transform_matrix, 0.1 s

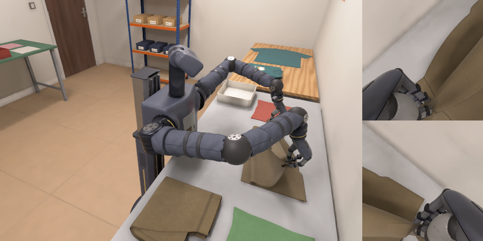R 572 30 167, -33 -2 -95, 94 4 -33, 0, tips 14 38 125, 23 50 126, 3 51 125, -12 47 122, -28 49 110. L 466 422 101, -32 -1 -95, -95 -3 32, 1, tips 16 -35 125, 22 -51 126, 3 -50 125, -13 -47 121, -28 -49 109. Base. Camera 466 -819 819, -36 76 -54, 89 45 2
right matrix: -0.041 0.945 -0.326 0.572 0.999 0.037 -0.017 0.030 -0.004 -0.326 -0.945 0.167; gripper: 0.000; thumb: 0.014 0.038 0.125; index: 0.023 0.050 0.126; middle: 0.003 0.051 0.125; ring: -0.012 0.047 0.122; little: -0.028 0.049 0.110
left matrix: 0.036 -0.947 -0.320 0.466 -0.999 -0.035 -0.011 0.422 -0.001 0.320 -0.947 0.101; gripper: 0.001; thumb: 0.016 -0.035 0.125; index: 0.022 -0.051 0.126; middle: 0.003 -0.050 0.125; ring: -0.013 -0.047 0.121; little: -0.028 -0.049 0.109
base: 0.000 0.000 0.000

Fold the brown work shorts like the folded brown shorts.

right matrix: -0.041 0.916 -0.399 0.596 0.999 0.038 -0.016 0.031 0.001 -0.400 -0.917 0.134; thumb: 0.019 0.071 0.108; index: 0.019 0.032 0.116; middle: 0.004 0.044 0.121
left matrix: 0.036 -0.920 -0.390 0.481 -0.999 -0.034 -0.011 0.423 -0.003 0.390 -0.921 0.083; gripper: 0.000; thumb: 0.019 -0.070 0.108; index: 0.019 -0.031 0.117; middle: 0.004 -0.042 0.121; ring: -0.012 -0.047 0.122
